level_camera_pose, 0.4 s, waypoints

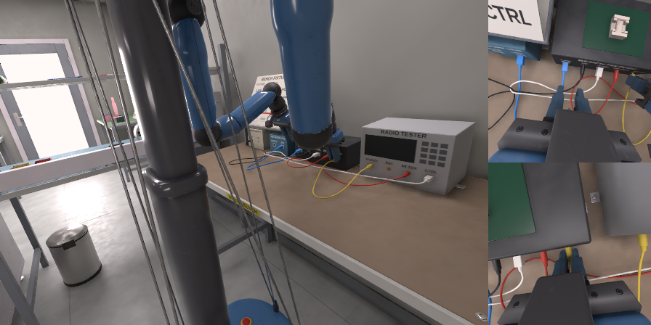R 329 342 924, 29 93 21, 59 0 -80, 11. L 177 269 1041, 33 91 23, 57 0 -82, 24. Base. Camera 403, -4 33 94, 99 11 0
R582586481529593521559500420011 L544567510533591523557500418024 B500500500

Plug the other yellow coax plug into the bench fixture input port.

R586586484530593523560500420000 L545568511533591523557500418024 B500499500
